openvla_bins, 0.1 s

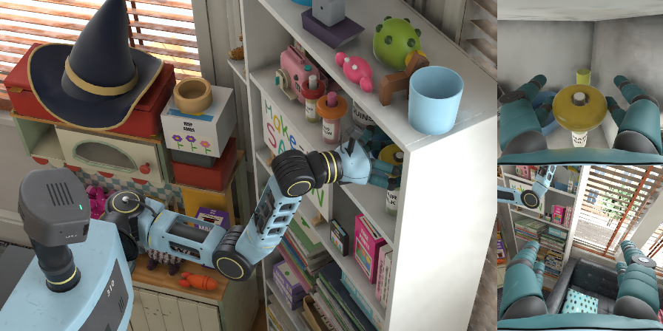R -197 557 1275, 79 -40 47, 60 32 -73, 112, tips 19 -66 131, 19 66 131, -19 66 131, -19 -66 131. L 289 -22 1478, 95 -17 28, 31 67 -67, 95, tips 19 55 131, 19 -56 131, -19 -46 131, -19 46 132. Camera 2695, -6 -69 -72

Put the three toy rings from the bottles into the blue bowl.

128 128 128 128 128 128 255 128 128 128 128 128 128 128 128 128 128 128 128 128 124 124 128 128 128 218 128 128 128 128 128 128 128 128 128 128 128 128
